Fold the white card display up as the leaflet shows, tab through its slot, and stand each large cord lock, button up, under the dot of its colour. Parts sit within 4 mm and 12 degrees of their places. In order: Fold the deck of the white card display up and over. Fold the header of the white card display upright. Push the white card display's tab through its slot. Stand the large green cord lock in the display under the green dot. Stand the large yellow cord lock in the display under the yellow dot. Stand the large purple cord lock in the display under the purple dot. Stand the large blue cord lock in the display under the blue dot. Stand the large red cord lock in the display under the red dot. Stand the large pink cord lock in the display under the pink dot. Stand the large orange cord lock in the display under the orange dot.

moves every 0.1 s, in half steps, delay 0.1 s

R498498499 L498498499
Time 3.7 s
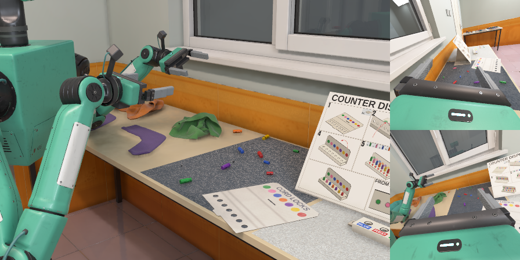C516 R475548528562508578576517438110e415619438 L503556646577508436438536430110e393612700

R498496499 L498494499
R498486499e500488500 L497486498e502486501
R497474498e497476501 L497472498e500474500
R497462498e497464501 L496460499e498462499
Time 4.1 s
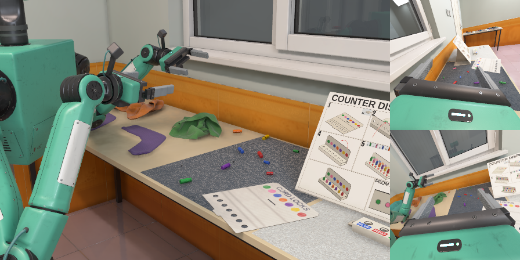C516 R476546529562508578576517438110e416618438 L503554646576508436438536430110e394611700

R496454499e503456499 L496452499e503456502
R498446499e510450500 L498446499e507450505
R498446499e509452501 L498446499e507450505
R498452499e502454501 L498452499e502454501
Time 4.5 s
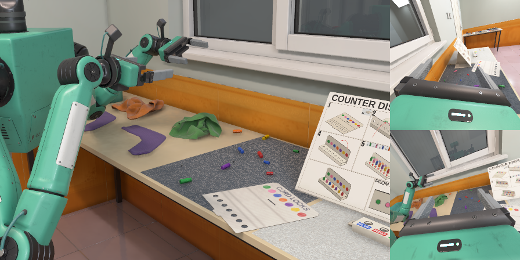C516 R476537528562508578576517438110e417609438 L503544646576508436438536430110e394602700

R497456498e497456501 L497454498e500456500
R497456498e498458499 L497454498e500456500
R497454498e500456500 L497454498e502456501
R498454499e500456500 L498454499e502456501
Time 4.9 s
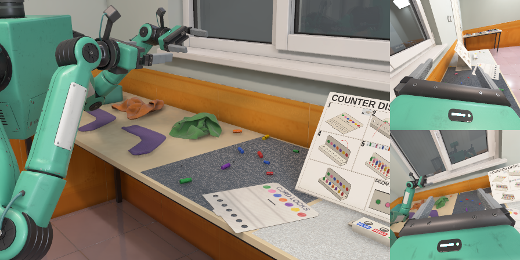C516 R476527528562508578576517438110e417600438 L503535646577508436438536430110e394593701

R498456499e500458500 L498454499e502456501
R497456498e500458500 L498456499e502456501
R496456499e500458500 L497456498e500458500
R496456499e499458502 L497456498e500456500
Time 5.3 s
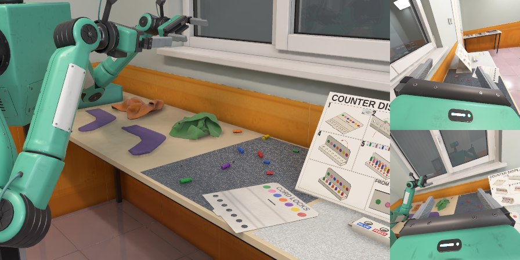C516 R476518528562508578576517438110e417591438 L504526646576508436438536430110e394584701

R498456499e497458501 L497456498e500456500
R498456499e497458501 L498456499e500456500
R497458498e496458499 L498456499e500456500
R497462498e490462500 L496460499e497460498
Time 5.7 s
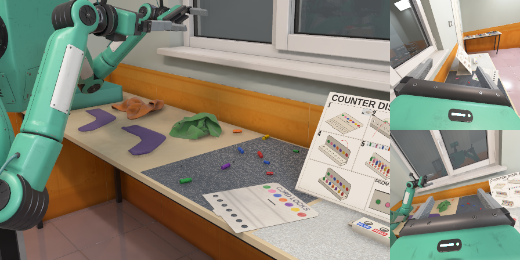C516 R476509529562508578576517438110e417582438 L504517646577508436438536430110e394575701

R497474498e487472501 L496472499e495470494
R497486498e492486502 Le497484498
Re497498501
R498498499
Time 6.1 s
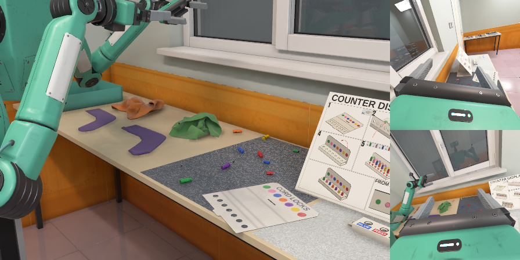C516 R475505528562508578576517438110e415576438 L503513646577508436438536430110e393569700

hold
hold
R516524494493500510500 L515514479504502505500
R540552488485502519500 L537536457506506509500
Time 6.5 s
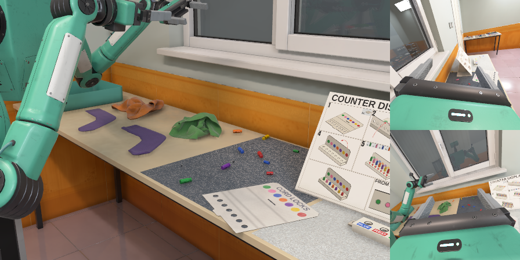C516 R476505529562508578576517438110e415576439 L504513646576508436438536430110e393569700

R561578482479502527500 L558556438510508514500
R570592480476502532496 L565564431510508517496
R568598479473502535500 L563568427512508518500
R562600480474504533493 L560572427510508517491
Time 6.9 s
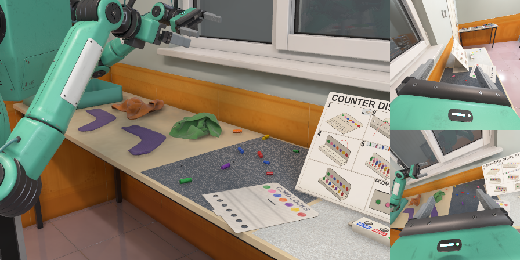C516 R489523525559533574571522434106e416573436 L516525633571520433430533436106e402560706

R552600480474504531500 L553572427510508517500
R547602481475506529491 L547572428509508516487
R542602481476506527500 L543572427510506514500e585474493
R541604482477506526495 L541576426510506514489e584526466
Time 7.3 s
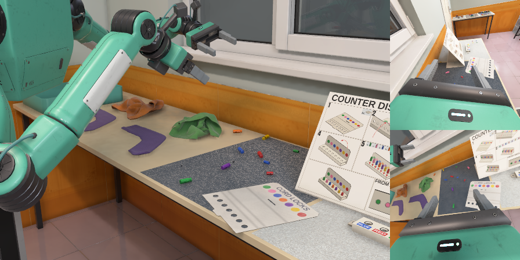C516 R500544521551557564564525427090e419569435 L527541619564533431423529443084e417546711

R539606483477506526500 L541578424510506514500
R536610483476506527500 L540580421509508516493
R531616483475506529500 L537582419509508516500
R530616482473508528500 L534582419510508517500
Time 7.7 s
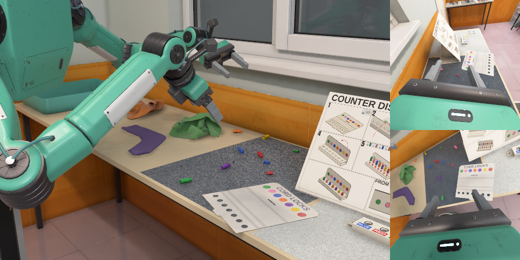C516 R509567518540576552556525421085e423569437 L535558603557544430418524448066e433555701

R524616483473508528500 L530584418511506515500
R520616482471510528497e529506535 L527586419511506515500
R511616484468510529497e532508542 L524588419510506517500
R502616487467512531500 L525584422510508517500
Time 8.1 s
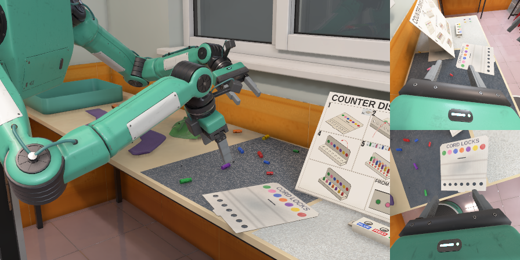C516 R514592514525591533546519413082e428569442 L542577586548555432413519454066e446566685

R490616486463512533500 L517586422510508517500
R480614486459514535500 L509590421512508518500
R477596499466510528500 L497594423515508520500
R478572511478508518500 L489592424516510523500
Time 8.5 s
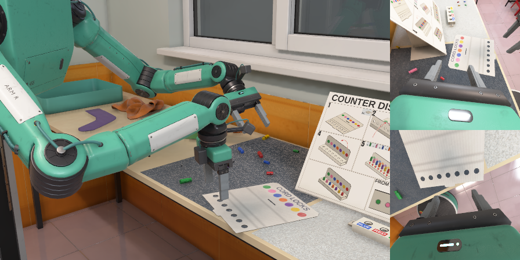C516 R512616512503600506535505406082e435571451 L545596570536566434409510461066e456573669

R481552521489504509500 L485584434515508520500e535510432
R483538527 L487576445511506515500
R490522522 L495564462508504510500
R495506511 L499558473
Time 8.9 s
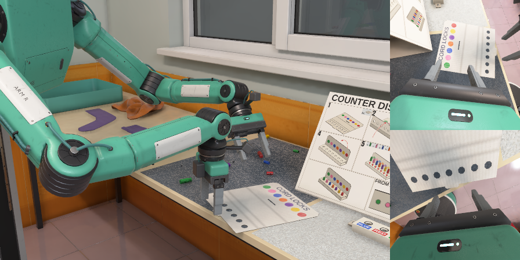C516 R508627516497600499533500405082e437573459 L542614557523576439406501467066e462576655

L503550482
L501548484
R498498499 L502530489500500500500
L499514494
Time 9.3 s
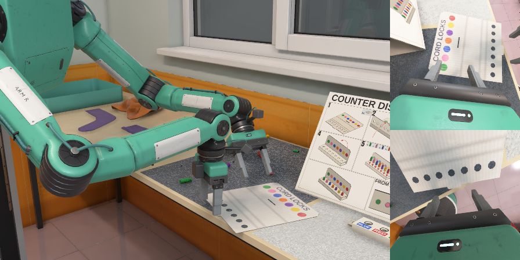C516 R508627517497600499533500406082e437574459 L543624553521577439406500467066e462579648

hold
hold
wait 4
R496496499 L497494501
hold
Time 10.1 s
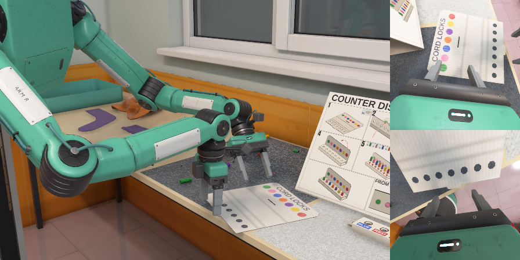C516 R508627517497600499533500406082e437574459 L543625553521577439406500467066e462580647

hold
hold
R499500516 L497512501
R499500533497498501500 L498526503
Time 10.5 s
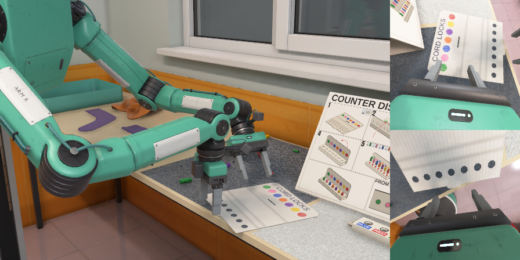C516 R508627517497600499533500406082e437574459 L543625553521577439406500467066e462580647

R498498528 L498530503
R499496512 L498524503
L497518501
L497514501
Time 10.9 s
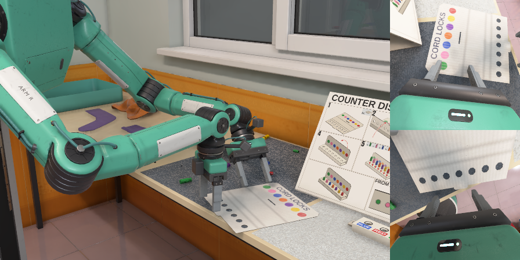C516 R508627521497600498534499406082e439574462 L543630554521577439405500467066e460581646

L498510506
L496512512
L496512524e498496513
L494512530
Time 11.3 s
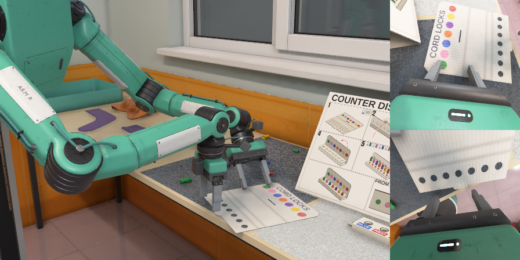C516 R508627521497600498534499406082e439574462 L543632554521576438406500467066e460582646

L495512525
hold
hold
L497512508
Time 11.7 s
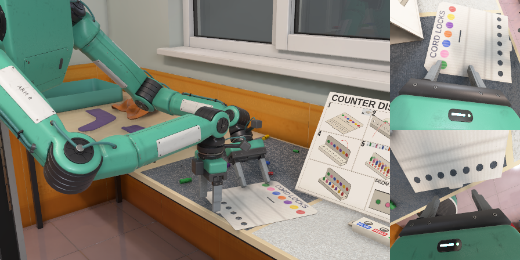C516 R508627521497600498534499406082e439574462 L543632557521576438406500467066e459581649

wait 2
R501510498 L498516503
R505520493 L497518501
R506526492 L498520499
R506524495500498500500e498508511
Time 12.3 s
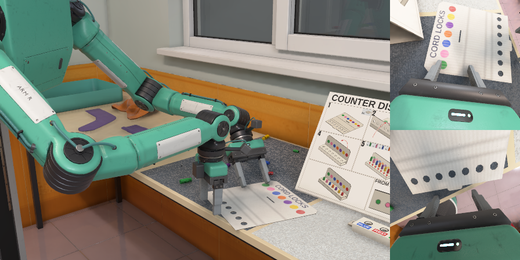C516 R509630521497600498534499406082e439574463 L543632558521576438406500467066e459581649

R504520498
R503514499
R503510499
hold
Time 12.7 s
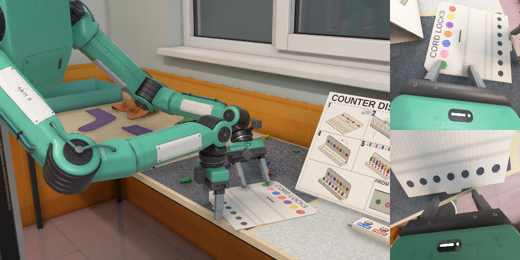C516 R509632520497600498535499406082e438575464 L543632558521576438406499467066e459581649

hold
R506504502 L496520499
R509500504 L496522499
R513500506
R514498507
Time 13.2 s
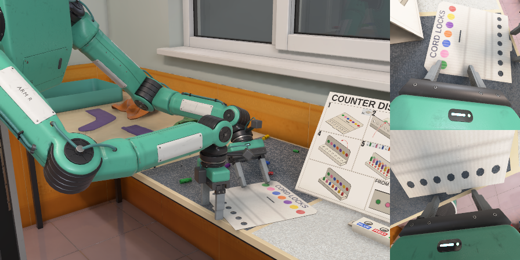C516 R510632521496600498534499406082e439575465 L543632558521576438406499467066e459581649

R514496505
R512490504
R511482505501502498500
R510474507
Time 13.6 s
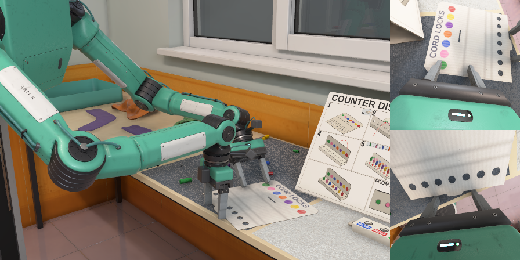C516 R512632521496600498535499406082e441574466 L543632558522576438406500467066e459581649

R513466509503502495500
R518460510503502492500
R522462510506504485500
R525466513510504475500
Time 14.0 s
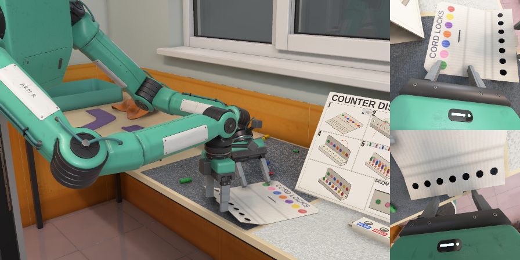C516 R513626521497600498536499407082e442572465 L543632558522576438406500467066e459581649

R528474512515504464500
R530478513519504455500
R531484512520502450500
R535486512519502452500
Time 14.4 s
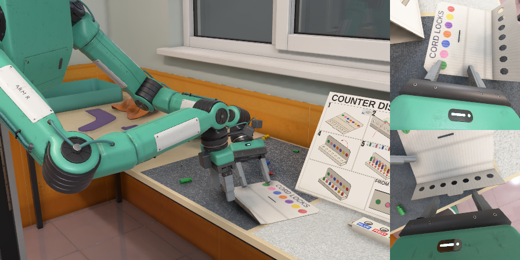C516 R518620524519598507534500406082e438573460 L543632558522576438406500467066e459581649

R537492513515500461500
R539498515508500474500
R539506515505500486500
R537510513
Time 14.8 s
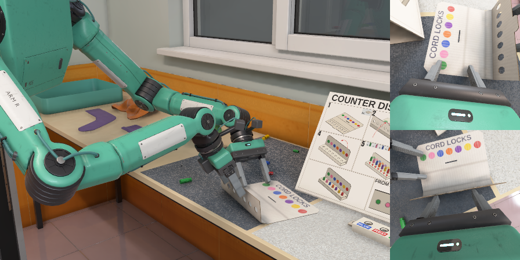C516 R526619526545588516535499406082e432577457 L543632558522576438406500467066e459581649

R523506509
R509502504
hold
hold
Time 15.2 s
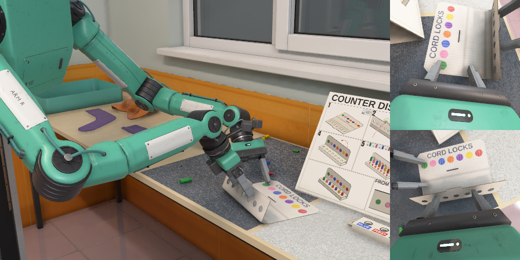C516 R531620528547587517535500406082e434577460 L543632558522576438406500467066e459581649

hold
R490508493500498500500 L491524499
R482518487500496500500
R476528486498498503500 L491526499
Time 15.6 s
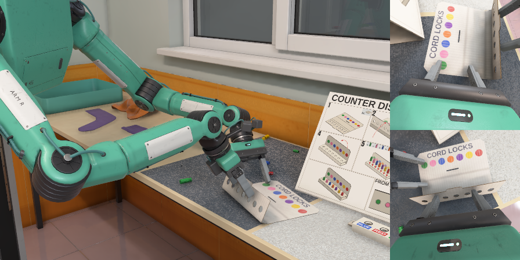C516 R530621528547587517535500406082e433577459 L543632558522575438406500467066e459581649

R478532490497500508500
R483536493496500509500
R491532496497500508500
R498520499498500506500
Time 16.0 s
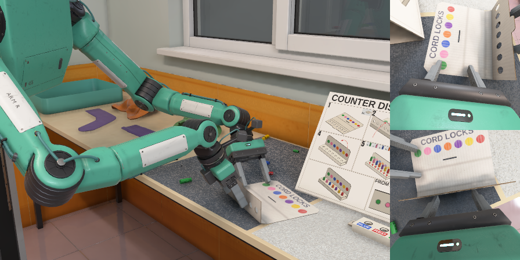C516 R526627526543589516536500407082e431578458 L543632558522575438406500467066e459581649

R503508502498500506500
R509494504
R514484507
R519482508
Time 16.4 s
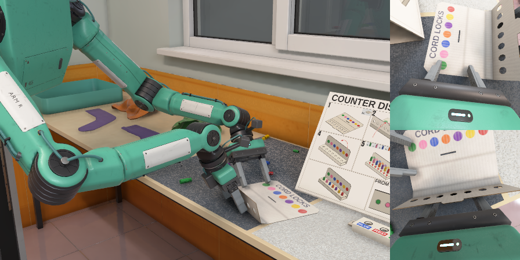C516 R526630526539591515536500407082e432578460 L543632558522575438406500467066e459581649

R523484509
R525492510
R523496509
R515498506
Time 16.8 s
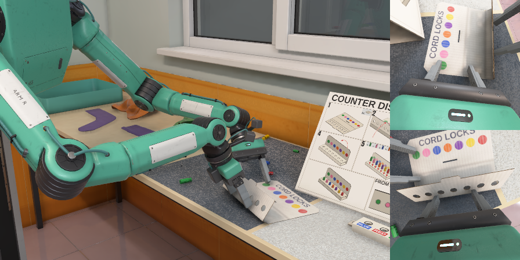C516 R530627527539591515536500407082e436576462 L543632558522575438406500466066e459581649

hold
hold
hold
hold
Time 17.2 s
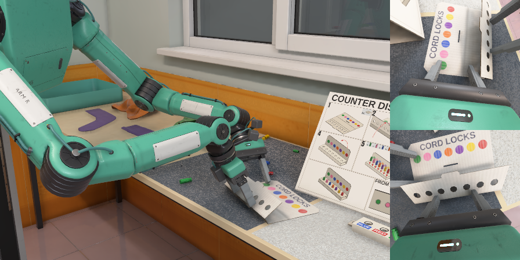C516 R532626528539591515536500407082e437576463 L543632558522575438406500466066e459581649

hold
R486492493501500496500 L502522501504498505485
R472480488503500492500e471514472 L509518504502494508470
R475466487504500491500 L512518504502496508500
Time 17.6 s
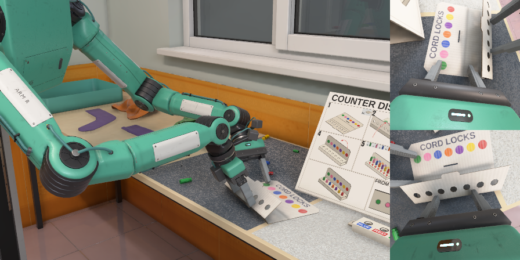C516 R531626528540590515536499407082e436576462 L544632558522575438406499466054e460581649

R489456495505500489500 L505518503
R511464505506500487500 L505518503504500498500
R531486514506500487500 L503518502505500493500
R544504518504500488500
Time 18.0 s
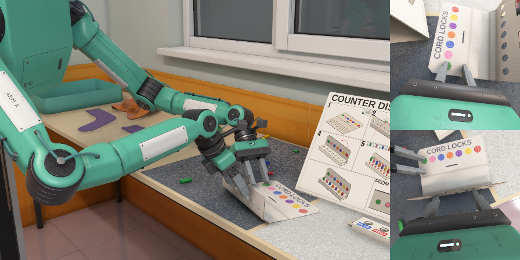C516 R528618527547586518537500407082e432577457 L546632559522576439407498464035e461580647

R544516518502500489500
R537528516502500494500
R531536512502500497500
R522538508
